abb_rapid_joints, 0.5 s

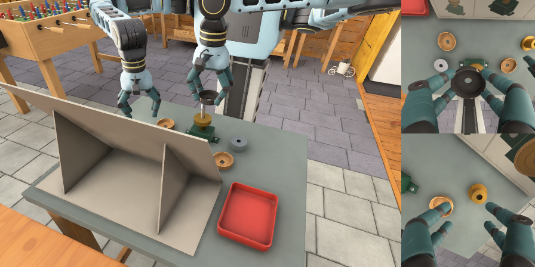R joints 88 39 -91 101 -92 88 -69, 472 -132 81, 0 0 -100, 65 -76 0, 56, tips 19 -36 132, 19 36 131, -19 36 131, -19 -36 131. L joints 114 30 -105 107 -71 82 -11, 421 66 167, 0 0 -100, 11 -99 0, 39, tips 19 28 130, 19 -28 131, -19 -28 131, -19 28 131. Torso joints 657. Base. Camera 900 278 458, -70 -34 -63, -46 89 3
T_ROB_R: MoveAbsJ [87.6,38.7,-91.1,100.7,-92.4,87.9,-68.8], vmax, fine, tool0;
T_ROB_R: g_MoveTo 55.9;
T_ROB_R: Set_thumb [19.0,-36.1,131.6];
T_ROB_R: Set_index [18.6,36.1,131.3];
T_ROB_R: Set_middle [-18.6,36.2,130.9];
T_ROB_R: Set_ring [-18.6,-36.1,131.2];
T_ROB_L: MoveAbsJ [114.0,29.9,-104.8,106.7,-70.9,81.8,-11.2], vmax, fine, tool0;
T_ROB_L: g_MoveTo 39.1;
T_ROB_L: Set_thumb [19.5,27.5,130.2];
T_ROB_L: Set_index [18.6,-27.7,130.8];
T_ROB_L: Set_middle [-18.6,-28.0,130.9];
T_ROB_L: Set_ring [-18.6,28.3,130.7];
Set_torso [657.3];
Set_base [0.0,0.0,0.0];

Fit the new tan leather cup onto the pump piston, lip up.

T_ROB_R: MoveAbsJ [84.8,35.5,-93.0,109.9,-96.0,85.9,-56.1], vmax, fine, tool0;
T_ROB_R: g_MoveTo 56.3;
T_ROB_R: Set_thumb [18.9,-35.6,131.5];
T_ROB_R: Set_index [18.6,36.4,131.3];
T_ROB_R: Set_middle [-18.6,35.6,131.2];
T_ROB_R: Set_ring [-18.6,-36.2,131.4];
T_ROB_L: MoveAbsJ [110.9,41.0,-109.8,97.6,-75.3,82.4,-31.1], vmax, fine, tool0;
T_ROB_L: g_MoveTo 23.7;
T_ROB_L: Set_thumb [18.6,14.8,127.1];
T_ROB_L: Set_index [18.6,-8.2,124.8];
T_ROB_L: Set_middle [-18.6,-7.5,124.9];
T_ROB_L: Set_ring [-18.6,8.7,124.7];
